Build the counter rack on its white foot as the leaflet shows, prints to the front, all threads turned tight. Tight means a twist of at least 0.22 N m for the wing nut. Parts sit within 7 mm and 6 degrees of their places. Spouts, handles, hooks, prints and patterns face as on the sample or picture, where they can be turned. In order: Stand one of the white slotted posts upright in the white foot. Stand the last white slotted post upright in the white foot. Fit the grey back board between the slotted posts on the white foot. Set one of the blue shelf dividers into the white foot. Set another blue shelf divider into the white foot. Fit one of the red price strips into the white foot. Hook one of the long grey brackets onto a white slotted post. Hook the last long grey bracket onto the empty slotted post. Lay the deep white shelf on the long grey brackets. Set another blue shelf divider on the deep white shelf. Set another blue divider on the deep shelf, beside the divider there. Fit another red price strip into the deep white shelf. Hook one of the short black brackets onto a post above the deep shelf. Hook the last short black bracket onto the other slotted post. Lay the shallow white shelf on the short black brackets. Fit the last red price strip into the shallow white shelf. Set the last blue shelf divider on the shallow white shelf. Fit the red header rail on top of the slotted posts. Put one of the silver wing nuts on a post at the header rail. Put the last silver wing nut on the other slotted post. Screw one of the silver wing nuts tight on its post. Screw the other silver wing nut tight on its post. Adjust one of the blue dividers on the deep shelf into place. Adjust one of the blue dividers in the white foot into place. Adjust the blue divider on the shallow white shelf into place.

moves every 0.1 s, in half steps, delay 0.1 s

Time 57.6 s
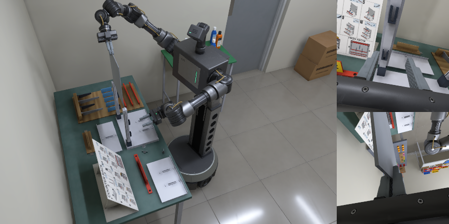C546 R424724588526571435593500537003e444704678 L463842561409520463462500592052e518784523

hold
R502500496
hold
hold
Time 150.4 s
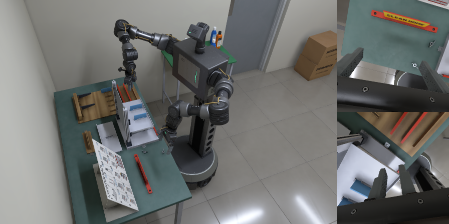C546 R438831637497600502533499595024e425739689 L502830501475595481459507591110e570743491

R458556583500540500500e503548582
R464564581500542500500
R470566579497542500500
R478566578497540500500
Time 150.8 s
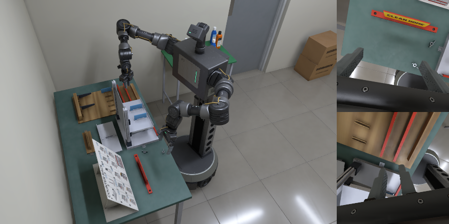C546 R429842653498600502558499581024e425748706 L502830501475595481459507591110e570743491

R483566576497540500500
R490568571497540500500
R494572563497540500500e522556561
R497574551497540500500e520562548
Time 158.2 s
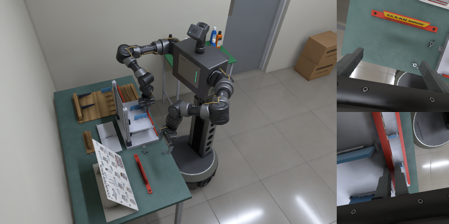C546 R470852597498600499593503538009e433756636 L502830502475595481459507591110e570742491

hold
hold
R500500500
hold
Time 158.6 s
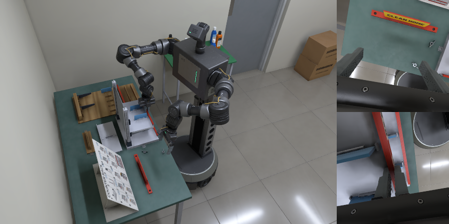C546 R470852597498600499593503538009e433756636 L502830502475595481459507591110e570743491

hold
hold
R500500500
hold
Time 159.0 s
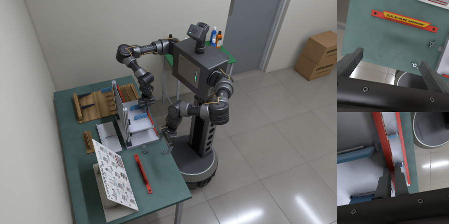C546 R470852597498600499593502538009e433755636 L502830502475595481459507591110e570742491

hold
hold
R500500500
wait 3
R500500500500500500515
hold
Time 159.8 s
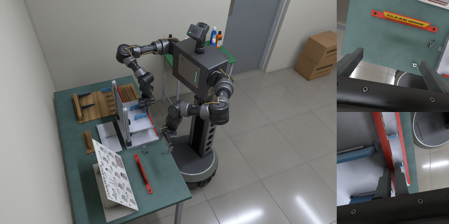C546 R470852597498600499593502538009e433755636 L502830501475595481459507591110e570742491

hold
hold
hold
R501496502
R500488503
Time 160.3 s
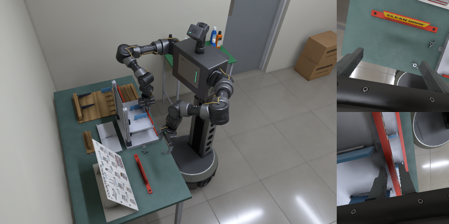C546 R470852597498600499593502538024e433755636 L502830501475595481459507591110e570742491

R500472503
R500456503
R485438514498490504500
R462428532499476508500e494428548
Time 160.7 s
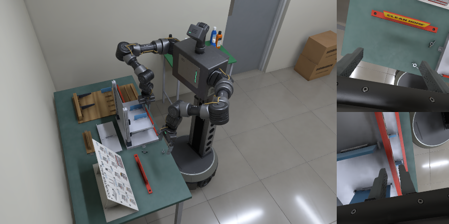C546 R470845597498600499592502538024e433752637 L502830501475595481459507591110e570742491

R435438550498466514500e492416567
R419460566498462514500e485434585
R407480573500462516500e474470597
R401492575500462516500e470496605
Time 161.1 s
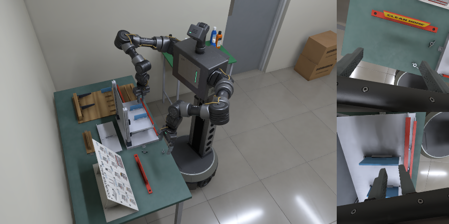C546 R454834610488599495578512561024e430737655 L502830501475595481459507591110e570743491

R400500573502464516500e471504606
R399504572502464516500
R397506570502466516500
R396508568502468516500
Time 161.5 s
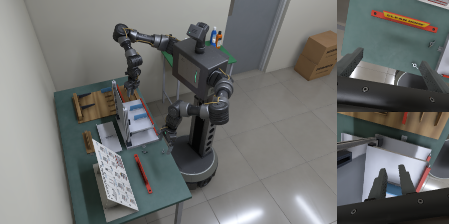C546 R436835622481598492562518576024e425738671 L502830501475595481459507591110e570742491

R394510565504470515500
R391514562504470515500
R391516555504472515500
R390516551504474515500
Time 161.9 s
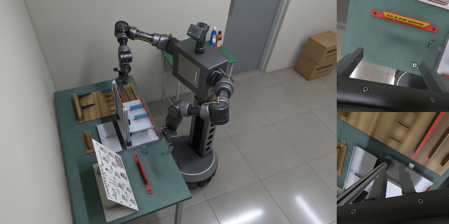C546 R415837635473596490543521588024e423744693 L502830502475595481459507591110e570742491

R385516544504474515500
R384520537505474513500
R383524528505474513500
R381530520505472516500
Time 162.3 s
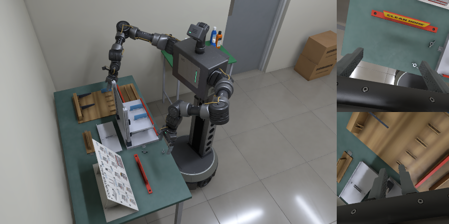C546 R392841643467594488525521594024e424751706 L502830502475595481459507591110e570742491

R382536508505472516500
R384542497506470518500e490544480
R390548482508466519500e486550463
R396552474510464523500
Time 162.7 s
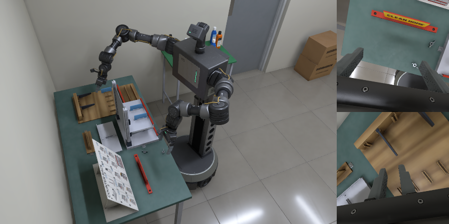C546 R369849645460590484504519598024e423758706 L502830502475595481459507591110e570742491

R406556467511464524500
R414556461511464524500e489556437 Le500498500
R424560458513466523500e494566434
R434560458512468521500e497568431
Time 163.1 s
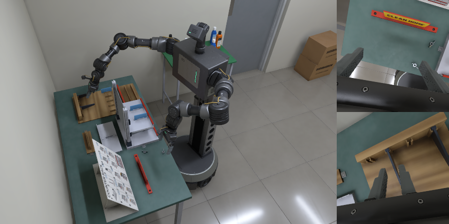C546 R348861639450585481475507597024e420771692 L502830501475595481459507591110e570742491

R453560466509474518500e500558439
R476554476506484511500
R493536485
R503518490
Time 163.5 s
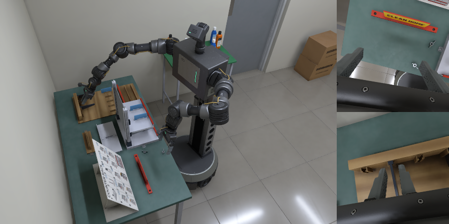C546 R342872635446582479463500593024e421781682 L502830501475595481459507591110e570742491

hold
R502500496498498501500
hold
R500500500500500500500
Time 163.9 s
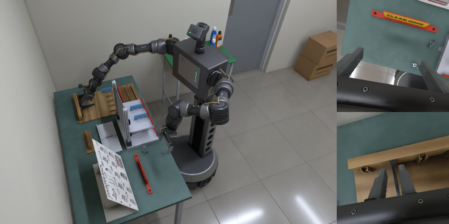C546 R342872635446581478462500593024e421781683 L502830502475595481459507591110e570742491

R500504500
R502516499
R502530499
R502540499
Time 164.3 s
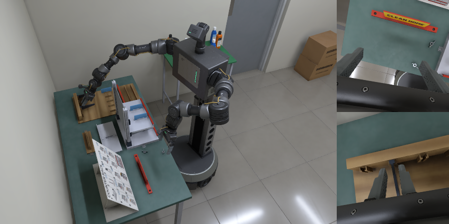C546 R342874635446581478463500593024e421782682 L502830501475595481459507591110e570742491

R502540499
R503536500
R500528500
R500514500
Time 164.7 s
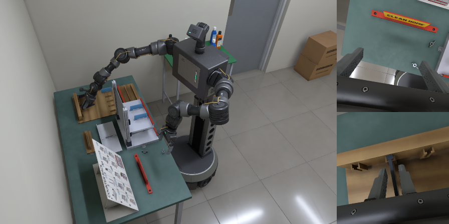C546 R342882634446581478463500593024e422788679 L502830501475595481459507591110e570742491

hold
hold
R500500500500500500476
hold
R500500500
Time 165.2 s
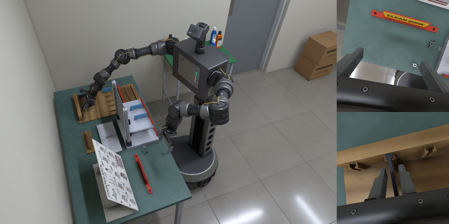C546 R342883634446581478463500593024e423790678 L502830501475595481459507591110e570742491

hold
hold
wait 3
R500482500
R500466500
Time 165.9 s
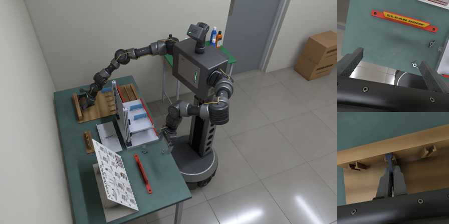C546 R342883634446581478463500593005e423790678 L502830501475595481459507591110e570742491

R500452500
R500448500
R500446500
R503446500
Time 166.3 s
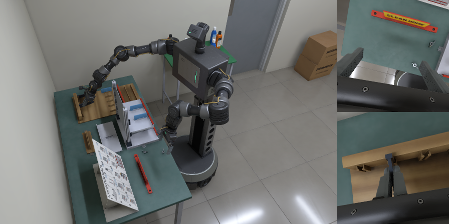C546 R342874635446581478463500593005e421782683 L502830502475595481459507591110e570742491

R521440501
R543430507502498499500
R567426508502498496500
R584426510502498496500e505432565 Le500500500
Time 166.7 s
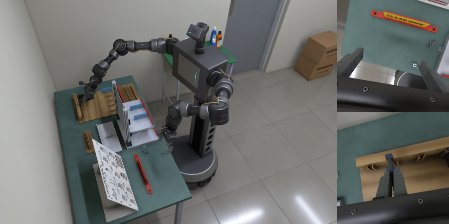C546 R346863635446581478462500593005e420774689 L502830501476595481459507591110e570742491

R596432509503496495500e508440559
R600438508503496495500e512446554
R602444507503496495500
R605444504503498495500
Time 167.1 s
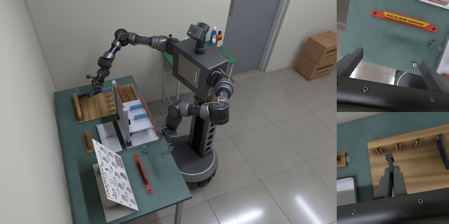C546 R364850637448583478460499592005e422762702 L502830502475595481459507591110e570743491

R606446503503498495500
R607448500503498495500
R609452496503496495500
R608456492505496494500e504454482
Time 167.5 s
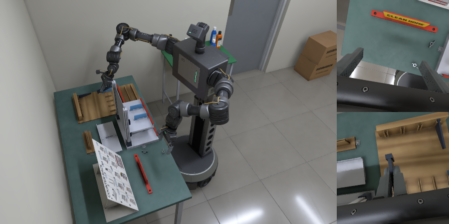C546 R384839637451585479458499591005e424755708 L502830502476595481459507591110e570742491

R609458486
R609458481505498496500
R608462469505498496500
R606466460e502434402
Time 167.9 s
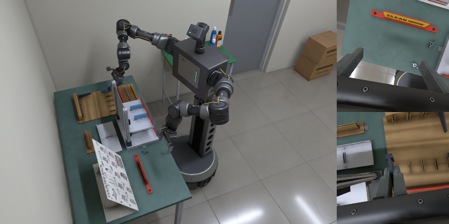C546 R406830635453586479456498590005e425746703 L502830502476595481459507591110e570742491

R601470451e515416376
R598474441e527414359
R591476429e540426350
R584480419500502500500e557428346
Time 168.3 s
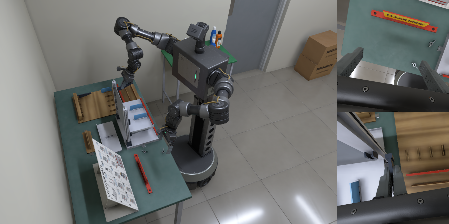C546 R426823626454587480456497590005e427731681 L502830502476595481459507591110e570742491

R575482411498502501500e568438356
R566484406497502502500e569458370
R558484399497502502500e564476387
R551484397497504502500e562488398
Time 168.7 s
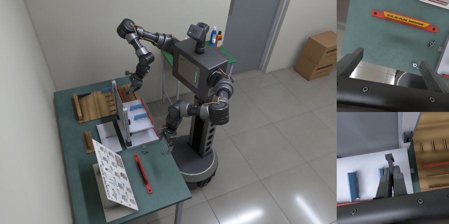C546 R442819606453586480457497590005e443718646 L502830501475595481459507591110e570742491

R544486394497504502500e560496408
R539488394495504504500e559502416
R535488389495502504500e559504423
R532488389495502504500
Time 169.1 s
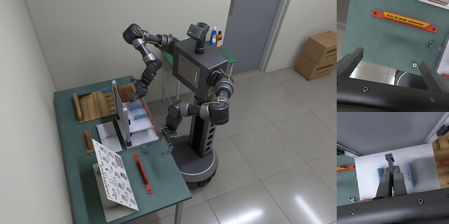C546 R450817588451585480460498591005e452718633 L502830501475595481459507591110e570742491

R528488389495502504500
R521490390497502505500
R508496397497502505500
R494506411497502502500
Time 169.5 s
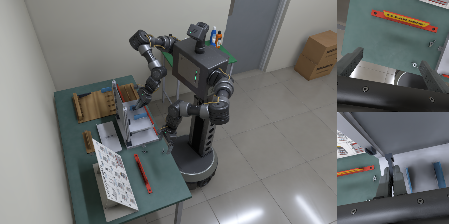C546 R456815565448583479461499592005e463721619 L502830501475595481459507591110e570742491

R476514440
R465516469
R473512491
R486504501498500501500
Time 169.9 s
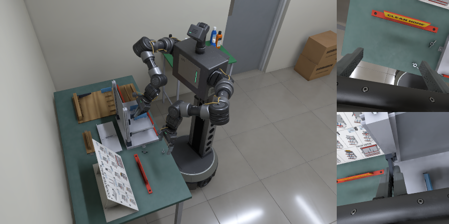C546 R453817552447582479462500593005e467727612 L502830501475595481459507591110e570742491

hold
hold
hold
hold
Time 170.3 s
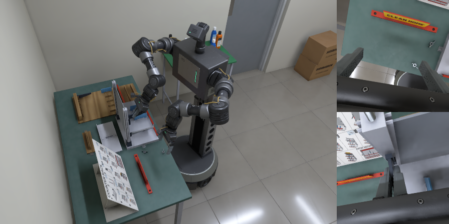C546 R451817552447582478462500593005e466727612 L502830501475595481459507591110e570742491

R498502501
R496504501
R494506499
R494508495
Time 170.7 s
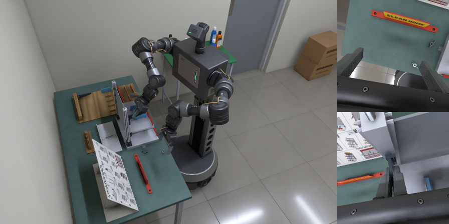C546 R451818552447582478462500593005e466728612 L502830501475595481459507591110e570742491

R495510497
R499510498
R498510501
R498512501
